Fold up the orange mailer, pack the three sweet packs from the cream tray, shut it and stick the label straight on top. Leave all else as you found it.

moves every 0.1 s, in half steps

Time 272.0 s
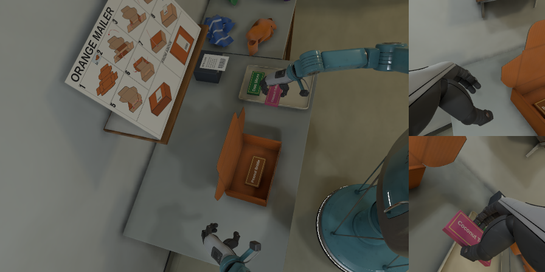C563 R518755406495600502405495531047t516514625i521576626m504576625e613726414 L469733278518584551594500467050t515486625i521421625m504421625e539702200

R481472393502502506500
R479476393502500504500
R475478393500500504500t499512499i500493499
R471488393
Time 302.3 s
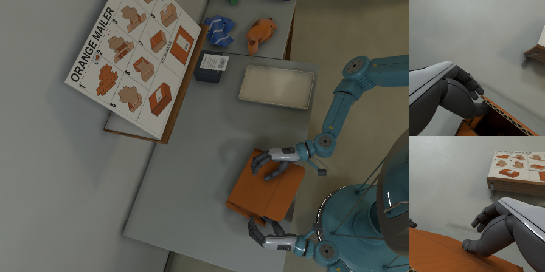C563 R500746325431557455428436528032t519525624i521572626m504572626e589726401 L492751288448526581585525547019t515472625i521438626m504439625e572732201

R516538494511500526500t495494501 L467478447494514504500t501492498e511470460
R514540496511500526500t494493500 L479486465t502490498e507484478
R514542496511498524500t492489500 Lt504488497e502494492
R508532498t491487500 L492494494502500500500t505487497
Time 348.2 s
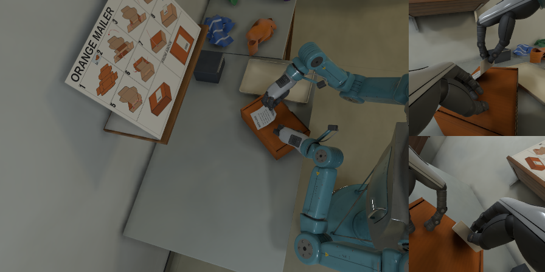C563 R514743388475596488414472458000t516540624i521552625m503550625e593757405 L526757369499579561594522473016t516468625i521437625m504438625e534753267

hold
hold
L498500500500500500500t491510500
hold
Ri499493497m501496498 L500502500
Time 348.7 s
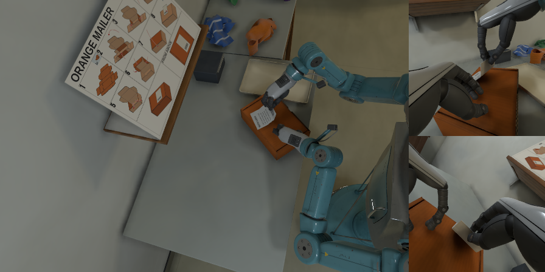C563 R514743388475596488414472458000t516540624i521552625m503550625e593757405 L526756370499579562594522473020t513472625i521437625m504438625e534753267

Lt495506500
Lt496504500
R500498500498500504500 L502508500
R502490500494496516500 L502512500498500500500t497503500
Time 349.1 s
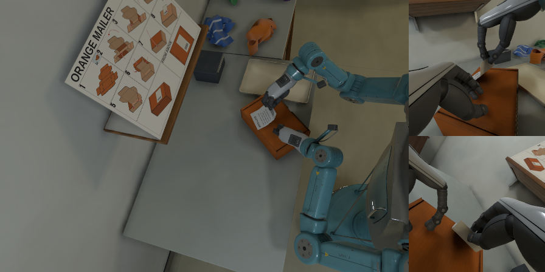C563 R514743388473595486415470458000t516540624i520552625m504550625e593757405 L526756369499579562594522473020t512472624i521437625m504438625e534753267

R506484500489490528500 L504516500496500500500t498502500
R506482502487490534500 L504520500t498502501
R504484502485490536500 L500522500496500500500t498503501
R500488500483490536500 L494520496t498504501
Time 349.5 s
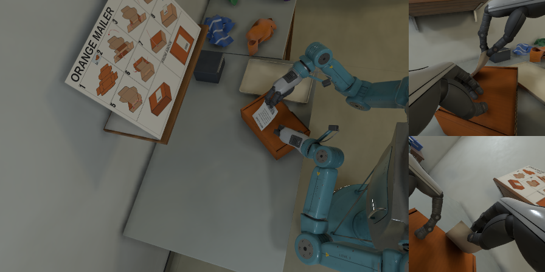C563 R515739387454586476426449456000t516540624i520552625m504550625e599762400 L527757369499579561594522473016t514469624i521437625m504438625e535753267

R496496498483492534500 L486520494
R494500498483492534500 L480518489t496504501
R494502496483492534500 L478518487m500498501
R492506496483492534500 L476518485t493501501
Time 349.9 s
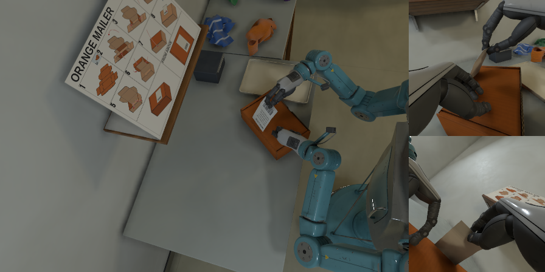C563 R513737386435565461447424461000t516540624i520552625m504550625e603768392 L525757367499579561594522472019t519472625i521437625m505439624e534753265

R490510492483492534500e513518460 L474518483t491499500
R490510492483492534500e521512475 L474518483t490499499m499496502
R490510494483494534500e520508487 L476518483t489499499
R488512494481494533500e514506490 L476518483t488499499m499495503
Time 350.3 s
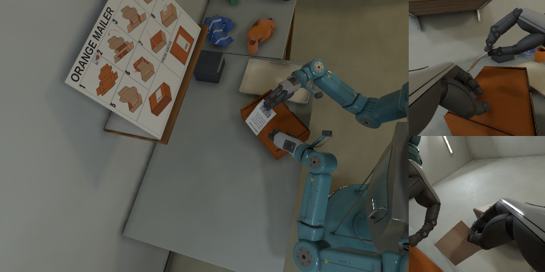C563 R511738384424542451470409470000t516540624i520552625m504550625e607771385 L521757365499579561594522472017t518470625i521437625m504439624e533753262

R488512494483494532500e506504490 L476518483
R492508496489496520500e500502494 Lt489500499m499495503
Lt489500499
hold
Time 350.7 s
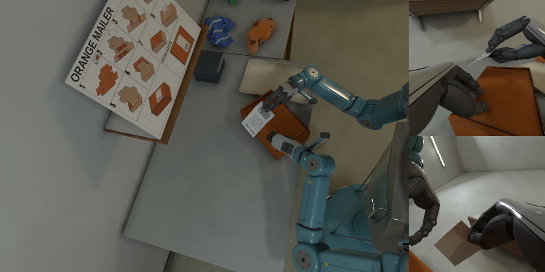C563 R510739383421529446482405476000t516540624i520552625m504550625e608771384 L520757364499579561593522472016t516468624i521437625m504438625e532752260

R498500500 Lt489501499m499495502
R502502502
R514510512502500498500t500511496i500493497 L490512496
R527518521502502498500 L492506496t490502499
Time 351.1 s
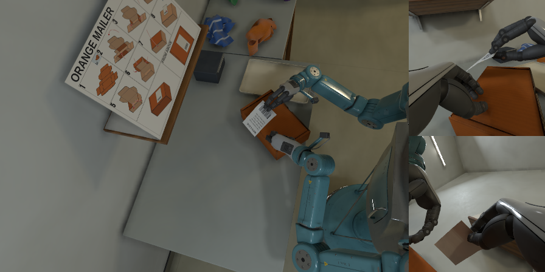C563 R512740385421530447481405475000t515540624i521552625m504550625e609771385 L519757363499579561594522473016t514468624i521437625m504436626e532752260

R533522525500504498500 L494498498496500500500t490503500m499495502
R535520523 L496492500t492503500
R533520523500502498500 L498488500m500501499e490488504
R531522523502502498500 L500484502t498502500m501504498
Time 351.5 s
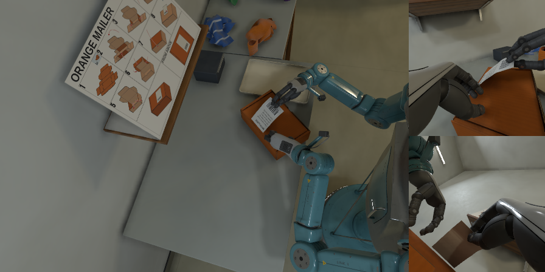C563 R520744390420531449480405475000t515540624i521552625m504550625e616772385 L518755363499580559594521472020t506470624i521437625m503434626e530751261

R526524517504502494500 L498482506t505500500
R518526512504500492500 L494484510t508499500
R512526508506500490500 L490490514t508499501m500501500
R508526506508500488500e512498506 L488492514
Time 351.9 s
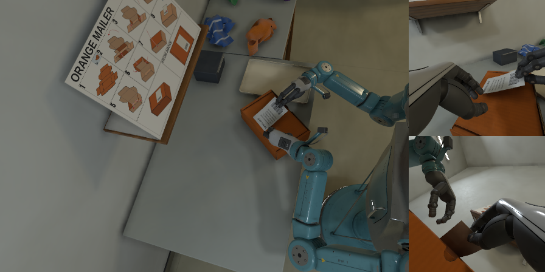C563 R523749393421536450475407472000t515540624i521552625m504550625e620771386 L517752365499580559594522472018t513470624i521437625m504436625e529749263

R506524504508500486500 L488494516
R504520502506500486500 L488494514
R502512500504500492500 L492496510
hold
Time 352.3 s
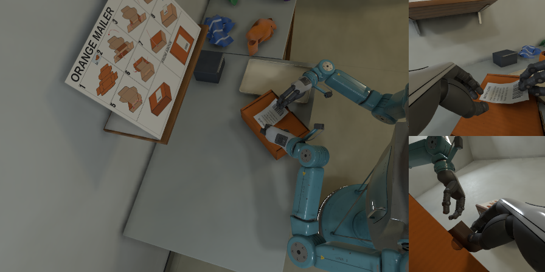C563 R524754393425545452468411468000t515540624i521552625m504550625e622771388 L515751368499580559594521472017t515469625i521437625m504437625e529747265

R500502500
hold
hold
hold
hold
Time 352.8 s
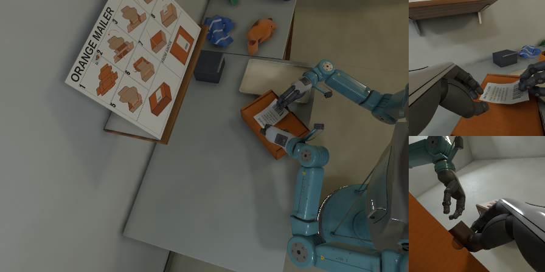C563 R524754393425545452468411467000t515540624i521552625m504550625e622771388 L515751368499580560594522472017t515469625i521437625m504437625e529747265

R502500498
hold
hold
L498500502
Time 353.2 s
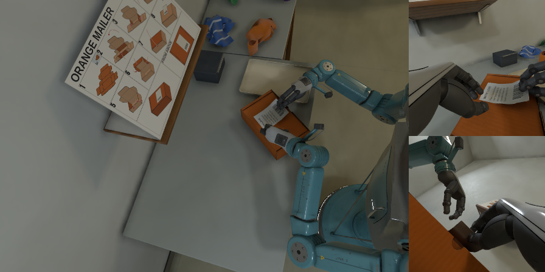C563 R524754393425545452468411467000t515540624i521552625m504550625e623771388 L515751368499580560594522472017t515469625i521437625m504437625e529747265

L489502520
L479502539
L475500551
L475502549e497478538
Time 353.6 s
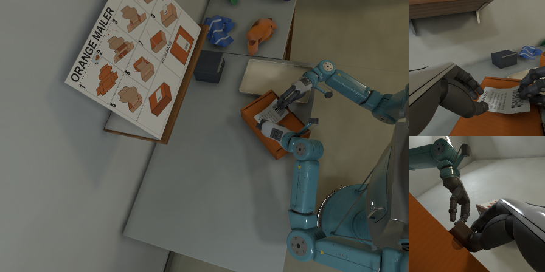C563 R525754393425545452468411467000t515540624i521552625m504550625e623771388 L511751375499580559594521472017t515469625i521437625m504437625e529745271

L477508541e491474528
L481516533e488472516
L491524520e488478506
L498528508e488486496
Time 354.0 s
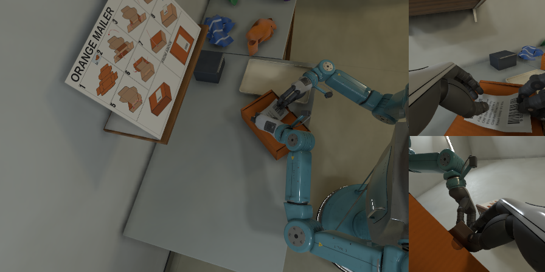C563 R525754393425545452468411467000t515540624i521552625m504550625e623771388 L507754382499580559594522472017t515469625i521437625m504437625e527740275

L498530500e494498492
L500526500
L500524500t498501500
hold
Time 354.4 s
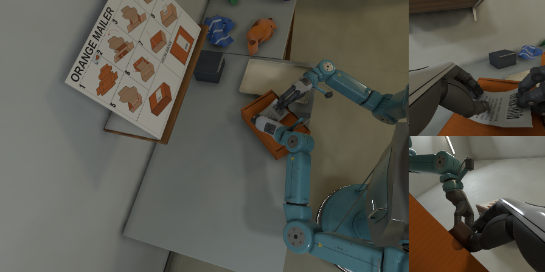C563 R525754393425545452468411467000t515540624i521552625m504550625e623771388 L507757382499580561593523472016t517468624i521437625m504437625e526739274

Lt497502500
Lm500501501
Rt501509497i500495498m500497499 Lt496502500
R498498500t500503499i500498499m500499499
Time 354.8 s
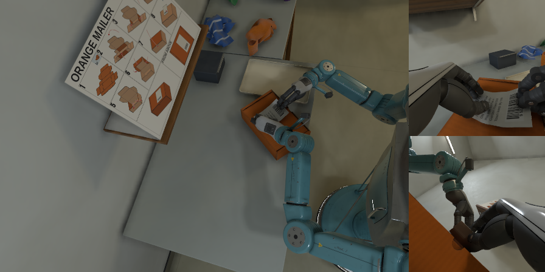C563 R525754393425545452468411467000t515540624i521552625m504550625e623771388 L507757382499580561593523472016t517468624i521437625m505437625e526739274

R496496500t500499500i500501500m500501500 Lt495503500m499501501
R496496500t500499500i500501500m500501500
R496496500t500498500i500502500m500502500
R496496500t500497500i500503500m500503500 Lt497499500i500501500
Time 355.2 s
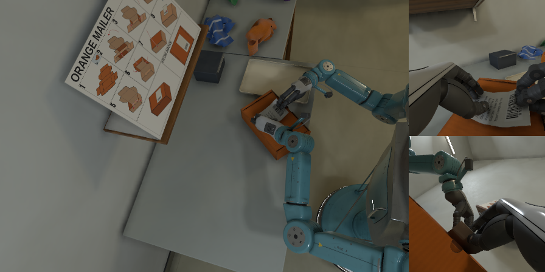C563 R524753393425545452468411467000t515539624i521553625m504551625e622771388 L507757382498580561593523472017t517469624i521437625m504437625e526739274

R496496500t500494500i500506500m500508500 Lt499494499i500504499m500501500
R498498500t500487500i500510500m500513500 L500522498t499490497i500506498m500502499
R498498500t500487500 Lt499492498
Rt500488500i500506501 Lt500497499
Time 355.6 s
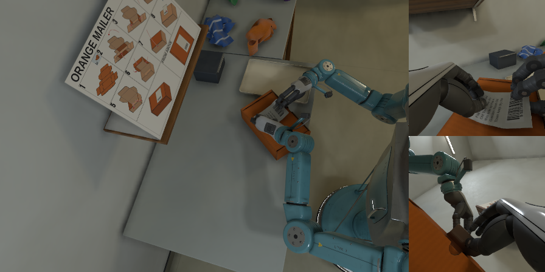C563 R524752392425545452468411467020t516528624i521563625m504563625e622771388 L507757382498580561593523472006t516461622i521442623m505437624e526740274

Lt499509502i500495502m499500502
Rt499496500
Rt499499500 Lm499501503
Rt498501500 Lt499505502
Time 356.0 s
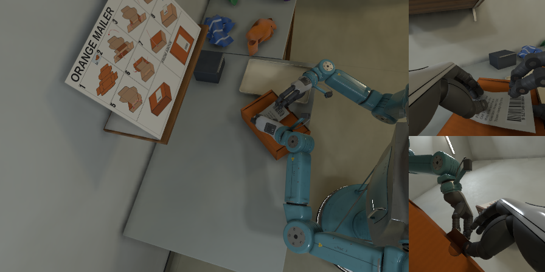C563 R524752392425545452468411467029t516521624i521565626m504566625e622771388 L507757382498579561593523472013t516466623i521438625m505437624e526740274

Rt498502500 Lt499505502
Rt498503500 Lt499505502m499500502
Rt498503500
R498502504 Lt498506501
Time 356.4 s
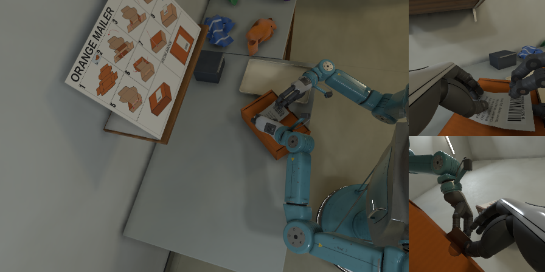C563 R524752392425545452468411467026t515525624i521565626m504566625e622771388 L507757382498579561593523472014t516467624i521438625m504438625e526739274

Rt499502500 Lt498506501
Lm499499501
Rt499501500 Lt498507501
Lt497507501
